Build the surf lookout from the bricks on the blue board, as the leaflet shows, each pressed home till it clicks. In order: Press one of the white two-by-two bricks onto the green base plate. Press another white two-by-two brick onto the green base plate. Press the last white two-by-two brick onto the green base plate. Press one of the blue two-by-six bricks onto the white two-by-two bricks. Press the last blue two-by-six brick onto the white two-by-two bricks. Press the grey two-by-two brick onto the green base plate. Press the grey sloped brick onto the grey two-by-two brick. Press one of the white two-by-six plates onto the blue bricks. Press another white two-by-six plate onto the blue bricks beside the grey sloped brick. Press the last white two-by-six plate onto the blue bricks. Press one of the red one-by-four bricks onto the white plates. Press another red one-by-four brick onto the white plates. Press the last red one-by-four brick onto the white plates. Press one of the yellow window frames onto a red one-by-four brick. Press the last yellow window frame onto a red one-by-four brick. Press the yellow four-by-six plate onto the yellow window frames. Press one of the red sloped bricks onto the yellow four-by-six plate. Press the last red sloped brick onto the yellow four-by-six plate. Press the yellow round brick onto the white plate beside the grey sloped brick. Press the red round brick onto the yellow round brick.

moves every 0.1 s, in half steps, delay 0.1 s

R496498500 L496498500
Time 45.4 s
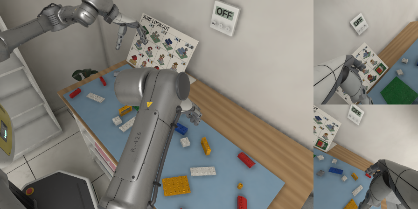C547 R510625346500600500588500548104t509490633i525612635m507613635r489613631e468594251 L470625456500600500412500452104t509510633i525388635m506387635r489387631e380611490

B500497503
R498498500 B500488509
B500475518
B501463527
B502452535
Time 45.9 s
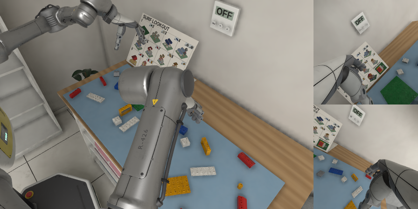C547 R514625347500600500586500552104t509490633i525612635m507613635r489613631e477594249 L468625454500600500414500448104t509510633i525388635m506387635r489387631e378611484

L502498494 B502444541
B502438546
B502435549
B503434549
B503436547
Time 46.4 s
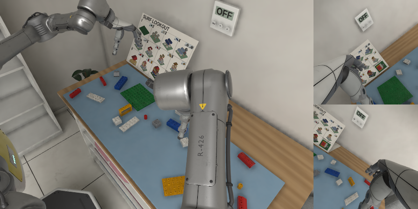C547 R529625347500600500576500565104t509490633i525612635m507613635r489613631e508594246 L467625446500600500424500435104t509510633i525388635m506387635r489387631e372611461

B502441544
B502448538
B501458531
B501469523
B500482514
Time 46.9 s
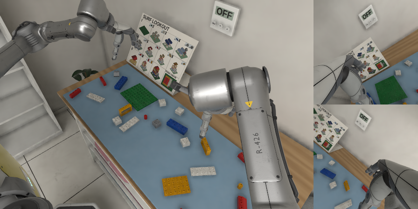C547 R540625350499600500567500574104t509490633i525612635m507613635r489613631e532594247 L466625440499600500433500426104t509510633i525388635m506387635r489387631e369611443

hold
hold
hold
hold
hold
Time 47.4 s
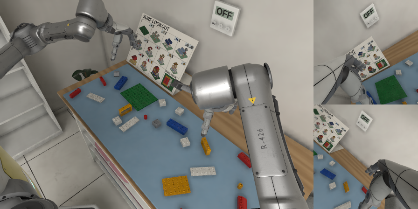C547 R540625351500600500566500575104t509490633i525612635m507613635r489613631e534594247 L465625441500600500433500425104t509510633i525388635m506387635r489387631e369611442

hold
hold
hold
hold
Ri499500500m500496500
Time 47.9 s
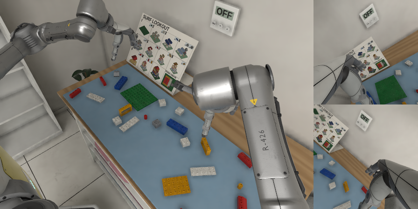C547 R541625350500600500567500575104t509490633i525612635m507613635r489613631e534594247 L466625440500600500433500425104t509510633i525388635m506387635r489387631e370611442

Ri497500500m499475496r499483501
Ri494500500m499446477r499454491
Ri493500499m500444458r500435460
Rm501466455r501452443
Rm501488473r502480454
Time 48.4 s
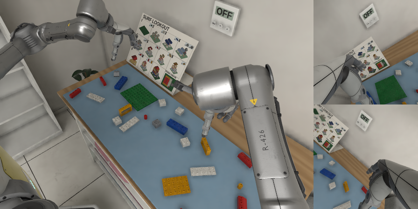C547 R541625350500600500567500575075t509490633i517612634m506550595r488546594e534594247 L466625440500600500433500425104t509510633i525388635m506387635r489387631e370611442

Rm501497490
Rm500499494r501500494
hold
Rm500500496
hold
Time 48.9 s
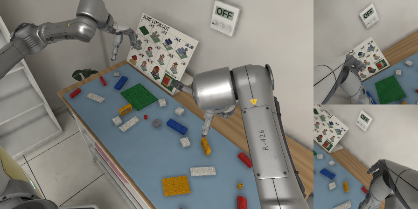C547 R541625350500600500567500575074t509490633i517612634m507547580r490543572e534594247 L466625440500600500433500425104t509510633i525388635m506387635r489387631e370611442

hold
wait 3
R493514508500506500500t501505501i500491502 L491500517500502500500
R487534519500512500500t501509501i499488502 L483504537500506500500
R482558531500520500500t502511500i500486501 L474512560500508500500
R477576540500526498500t502510500i500489500 L466520578500510498500
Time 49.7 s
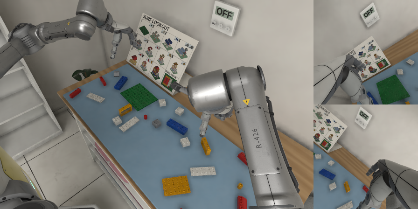C547 R539632354499600500572501569059t510499634i516600636m507547580r490543572e535597251 L463626447499600500431499428104t509510633i525388635m506387635r489387631e365612443

R475588544500528498500t502509500i500490500 L464530588500512498500
R473592544500528498500t502510500i500490500 L464536588500514498500
R475592542500528500500t502511500i500490500 L464542586500514498500
R477594540500528500500t502511500i500495500 L464546584502512498500
R477596540500528498500t502509500i500496500 L466548576502510500500
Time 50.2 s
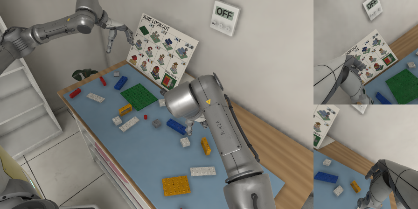C547 R533656365499600500587501549035t513515634i516585636m507547580r490543572e538608269 L455636470500600500423500437104t509510633i525388635m506387635r489387631e352618443

R477596538500526498500t500502500i500496500 L471546566500508500500
R477590536500524498500t500501500i500497500 L478538549500506498500
R482582531500522498500t500501500 L486526531502504498500
R486562521500516498500t500501500i500497500r500500499 L493512514
R491542511500510500500t500506499i500491498m500500498r499500498
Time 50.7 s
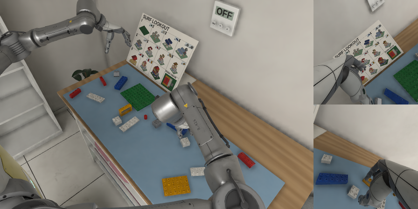C547 R529678374500600500595500530029t513519634i517581636m507547580r490543572e536621285 L450645482500600500420500441104t509510633i525388635m506387635r489387631e348621442

R496520506t500501500i499500500m500500501r499500500 L498496496500500500500
R498506500i500503500m500500501
Rr500500501
L500498498
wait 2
L500496496
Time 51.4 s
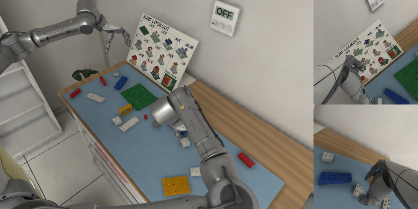C547 R528681375500600500596500528028t514520634i517581635m507547580r489543572e535623286 L450645482500600500420500441104t509510633i525388635m506387635r489387631e348621442

R498496496
L498496496
hold
hold
hold
R500518498
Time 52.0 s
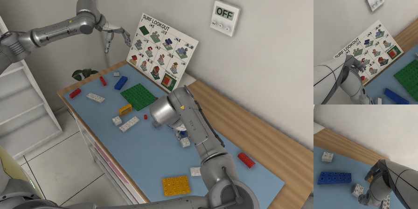C547 R528681375500600500596500528028t514520634i517581635m507547580r489543572e535623286 L450645481500600500420500441104t509510633i525388635m506387635r489387631e348621442

R502538498t500502500i499499500
R502546498t501505500i500496500
R502538498502500498500t501505500i500495500
R498522498t501504500i500495500
Rt501504500i500495500
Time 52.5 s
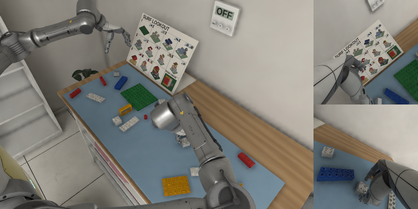C547 R529690375500600500596500528021t514525634i516577635m507547580r489543572e534628286 L450645481500600500420500441104t509510633i525388635m506387635r489387631e348621443

Ri500495500
Rt501503500i500495500
R500498498t501504500i500495500
Rt500505499i500495499
Rt501516496i502484495m500500497r500500497
Rt502527491i504474490
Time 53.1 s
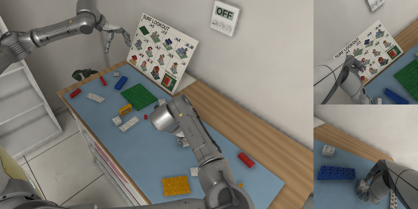C547 R529690375500600500596499528015t515528634i516571635m507547580r489543571e534628286 L450645481500600500420500441104t509510633i525388635m506387635r489387631e348621442

Rt503530489i505471488m500500496r500500497
R500494498t503531489i505471489m500500497r500500497
R498478500t503530489m500500497r500500497
R494460504t503530489i502470488m500500497r500500497e499490510
R476450522500498500500t503529489m500500497r500501497
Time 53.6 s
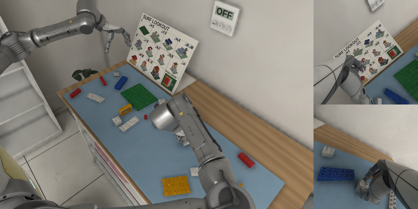C547 R528686375501600500596499528012t515530634i525571636m507547574r489543566e535626286 L450645481500600500420500441104t509510633i525388635m506387635r489387631e348621442

R457452543500494500500t503529489i497470487m500500497r500501497
R439462566500488500500t504529489i490471487m500500497r500501497
R428476577498486500500
R424486583500486500500i503471488m500500497r500501498
R422492583500486500500e459510593
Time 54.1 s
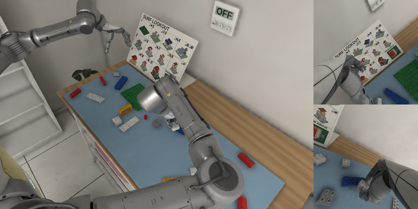C547 R513678392500600500593500537013t515529634i516570635m507547570r489545562e530624305 L450645482500600500420500441104t509510633i525388635m506387635r489387631e348621442

R422496583502486500500e456514587
R422500583502486500500t506531489m500501499r500501499e450512587
R422502581502486500500e446506584
R422504581502486500500e442506580 L500498496
R424506581502486500500e436504580
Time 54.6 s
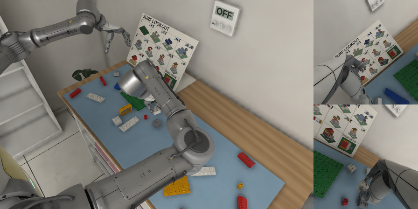C547 R493679414500600499588500548014t515529634i517571635m507548568r489546560e517626327 L450645481500600500420500441104t509510633i525388635m506387635r489387631e348621443

R424506581502486500500e432506575
R424508581502486500500e429506571
R428508577502486500500e425508567
R439510564502488498500
R454514549504492500500e447496542
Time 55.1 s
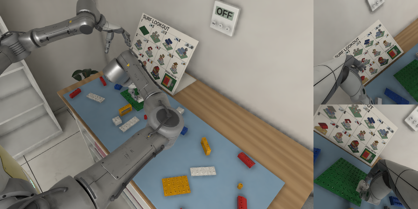C547 R474681435501600498581500558014t515529634i517571635m507548568r489546560e499626345 L450645481500600500420500441104t509510633i525388635m506387635r489387631e348621443

R476524526504496500500e470494522
R493528508e485500511
R502520498
hold
hold
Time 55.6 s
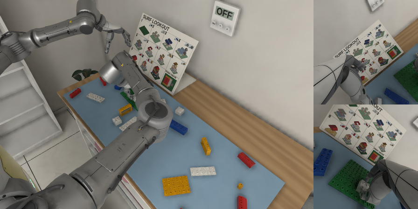C547 R471687439501600500580500560014t515529634i517571635m507548568r489546560e495625348 L450645481500600500420500441104t509510633i525388635m506387635r489387631e348621443

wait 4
R500496496
hold
hold
R500498496
hold
R500500494
R498504494498498498500
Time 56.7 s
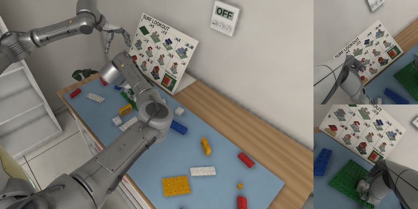C547 R471686438501600500580500559014t515529634i517571635m507548568r489546560e495625347 L450645481500600500420500441104t509510633i525388635m506387635r489387631e348621443

R498504494
R498504496500500500500
R498502498
R498500498
R498498496
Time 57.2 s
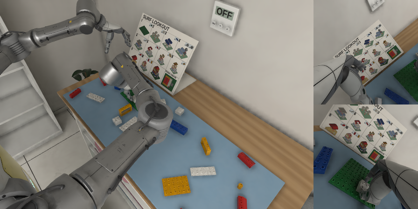C547 R471688438501600499580500560014t515529634i517571635m507548568r489546560e495626348 L450645481500600500420500441104t509510633i525388635m506387635r489387631e348621443

R500498494
R502498496
R504498498
R502498500t505530489
R500500500
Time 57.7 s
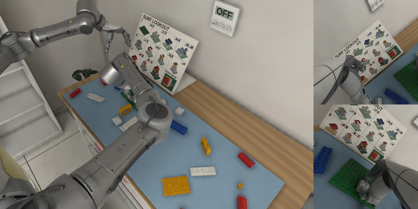C547 R471688438501600499580500560014t515529634i517571635m507548568r489546560e495626347 L450645481500600500420500441104t509510633i525388635m506387635r489387631e348621443

R498504498t505531489
R498510496
R498516496t505531489
R500520496t505530489
R500518496t505530489
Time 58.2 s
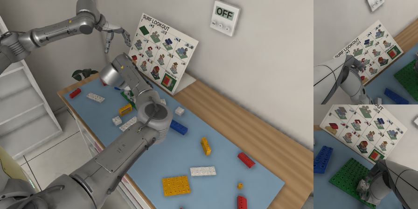C547 R471689438501600500580499560014t515530634i517571635m507548568r489546560e495626347 L450645481500600500420500441104t509510633i525388635m506387635r489387631e348621443

Rt505530489
Rt505530489
Rt503530489
Rt503530489
Rt503530489 Li499500500m500507500r500502500
Rt503530489 Li496500500m499528494r499521500
Rt503530489 Li493500500m499554474r499555485
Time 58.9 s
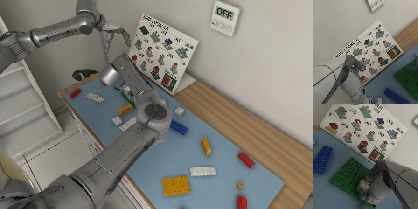C547 R471689438501600500580499560014t515530634i517571635m507548568r489546560e495627348 L450645481500600500420500441104t509510633i524387635m506392635r489389631e348621443

Rt503530489 Li493500500m500554451r500562458
Rt503530489 Lr501543444
Rt503530489 Lr502515458
Rt503530489 Lm501502492
Rt503530489 Lm501501494r501500494
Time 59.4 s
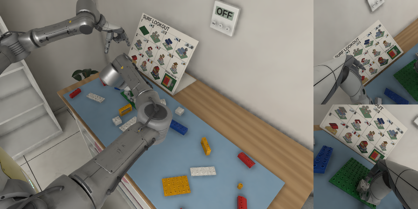C547 R471689438501600500580499560014t515530634i517571635m507548568r489546560e495627348 L450645481500600500420500441074t509510633i517388634m506452586r489457574e348621443

Rt503530489 Lr500500498
Rt503530489
Rt503530489
Rt503530489
Rt503530489
Rt503530489
R500510496t501516496i502484496
R500504498t500499500i500499500
R500500498i500501500
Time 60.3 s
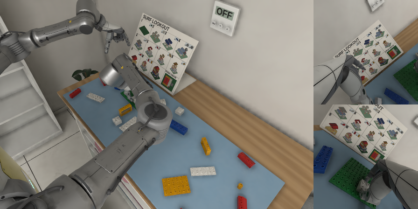C547 R471689438501600500580499560015t515529634i516571635m507548568r489546560e495626348 L450645481500600500420500441073t509510633i517388634m507453580r489457571e348621443

hold
Rt500501500i500501500
Rt500500499
Rt499496500i500504500m500500501r500500501
Rt498491500i500509500m500499506r500498505
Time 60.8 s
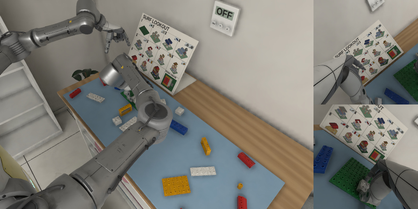C547 R471689438501600499580500560019t515526633i516574635m507548568r489546560e495626348 L450645481500600500420500441073t509510633i517388634m507453580r489457571e348621443

Rt499493501i500509500r500497507
Ri500504500m500500507r500498507
Rm500500506r500499506
Rt500501500m500500506
R502486496
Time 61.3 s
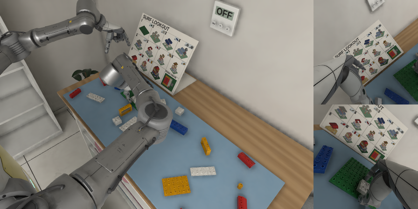C547 R471689438501600499580500560029t513519634i516582635m507547578r489543570e495626348 L450645481500600500420500441073t509510633i517388634m507453580r489457571e348621443

R502466496r500500501
R517454491500498500500
R541456483500494500500
R570466473500492500500e553494460 L501498486t501495501i500508502
R593478465500490502500 L502500466t501491501i499512502
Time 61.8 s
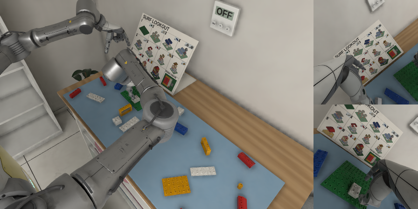C547 R479680436502600500578499563028t514520634i516582635m507547580r489543571e502622343 L450645481500600500420500441071t509509633i517390635m507453580r489457571e348621443

R603490459500488502500 L502506440t502489501i500514501
R607492460500488500500 L502512416t502490500i500511500e486512497
R607494460500488500500 L501518400t501491500i500509500e490514497
R607496460500488502500 L502524394t502491500i500509500
R607502462500488502500 L504532392t502490500i500510500
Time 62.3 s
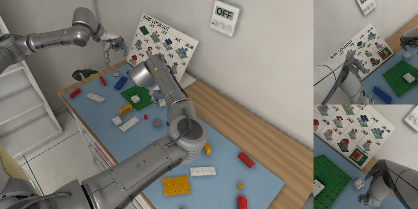C547 R506678426501600499571500571028t514520634i516582635m507547580r489543571e519621325 L450649460501600501420501440045t511493634i516409636m507453580r489457571e344624442

R603508463502488500500 L506538392t502491500i500510500
R585508468502490500500 L504542394t502491500i500503500
R560508474 L504544396498502502500t500498500i500503500
R535504487500496500500 L504546396t500499500
L503550398t500499500
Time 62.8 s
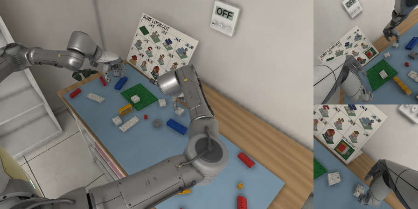C547 R526681419500600500565500576028t514520634i516582635m507547580r489543571e526621314 L451660433500600500419500441032t513483634i516418636m507453580r489457571e347634440

R502500498 L503552400t501497500
L501552402i500504499m500500499
L501554406i500500499m499500500
L502556416t500499500
L503554434i500498500
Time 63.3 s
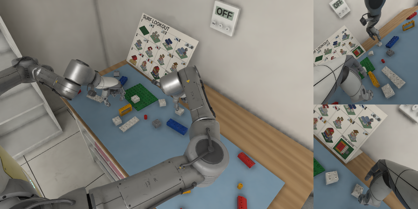C547 R526681419500600500565500576028t514520634i516582635m507547580r489543571e526622314 L452674409500600500419500441028t513480634i516419635m506453580r489457571e356648435

L501544458
L499530480e503516492
hold
L498502498
hold
